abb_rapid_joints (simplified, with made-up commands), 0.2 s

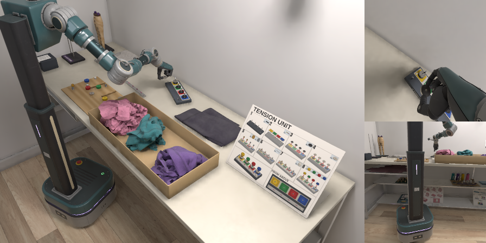R joints 3 50 -14 92 27 -55 41, 509 -414 891, -1 0 -100, 92 -39 -1, 15, tips 17 27 106, 17 67 107, 6 45 63, -10 42 56, -22 42 51. Torso joints 853. Base. Camera -909 -1329 1827, 70 39 -60, 49 -87 0
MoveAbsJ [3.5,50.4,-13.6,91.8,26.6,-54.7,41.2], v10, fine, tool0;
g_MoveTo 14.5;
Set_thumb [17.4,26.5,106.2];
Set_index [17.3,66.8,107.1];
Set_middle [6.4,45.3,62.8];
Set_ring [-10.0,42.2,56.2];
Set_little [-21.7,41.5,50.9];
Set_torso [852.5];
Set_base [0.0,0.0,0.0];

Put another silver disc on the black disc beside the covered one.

MoveAbsJ [9.9,50.8,-15.0,81.1,32.3,-50.3,33.3], v300, fine, tool0;
g_MoveTo 0.0;
Set_thumb [17.9,33.1,104.1];
Set_index [18.4,60.2,105.2];
Set_middle [6.4,44.6,62.4];
Set_ring [-10.5,41.7,56.7];
Set_little [-21.2,41.1,51.2];
Set_base [0.1,0.0,0.0];
